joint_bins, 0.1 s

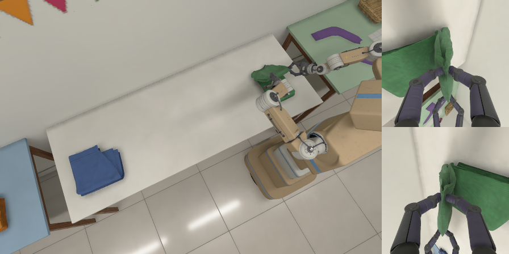R joints 103 22 -115 103 -45 -31 -22, 538 -110 165, 65 23 -73, -74 -2 -67, 2, tips 0 -13 145, 0 6 142. L joints 104 13 -119 100 -37 -30 -16, 533 45 166, 64 -32 -70, 74 2 67, 3, tips 0 12 144, 0 -7 143. Torso joints 495. Base. Camera 36 865 1512, 30 -13 -94, -44 -90 -2

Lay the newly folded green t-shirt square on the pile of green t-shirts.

126 129 127 132 128 123 130 0 128 128 128 128 128 128 126 128 127 132 128 123 130 0 128 128 128 128 128 128 128 128 128 128
